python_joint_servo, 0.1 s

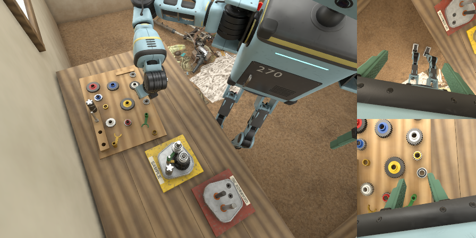R joints 115 91 -119 125 -112 97 162, 262 -516 893, -27 -37 -89, -82 58 1, 45. L joints 119 40 -66 113 110 -114 79, 394 177 1181, 0 0 -100, 0 -100 0, 110. Torso joints 460. Base. Camera 724 -252 1624, -47 -9 -88, -34 93 9
right.servo_j([2.007, 1.580, -2.074, 2.173, -1.957, 1.692, 2.833])
right.gripper.move(0.045)
left.servo_j([2.084, 0.692, -1.159, 1.965, 1.915, -1.988, 1.377])
left.gripper.move(0.110)
torso.move(0.460)
base.move(0.000, 0.000, 0.000)

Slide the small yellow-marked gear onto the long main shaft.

right.servo_j([1.948, 1.658, -2.098, 2.119, -2.015, 1.641, 2.822])
